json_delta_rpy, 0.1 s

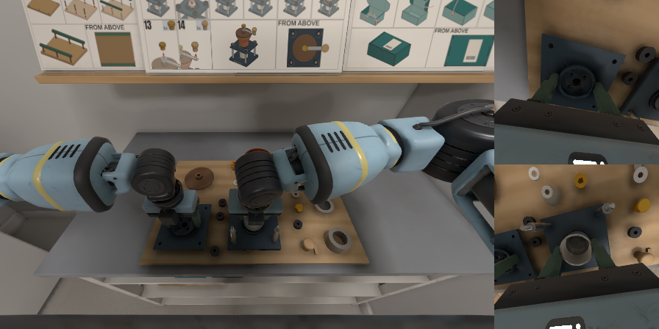R 407 -18 925, 22 0 -97, 0 -100 0, 54. L 402 176 891, 0 0 -100, 1 -100 0, 68. Base. Head 0 46. Camera 177 0 1351, 70 0 -72, 0 -100 0

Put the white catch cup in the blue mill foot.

{"right": {"position": {"x": 0.1, "y": 0.0, "z": -2.2}, "grip": 0.40}, "left": {"grip": 0.52}}
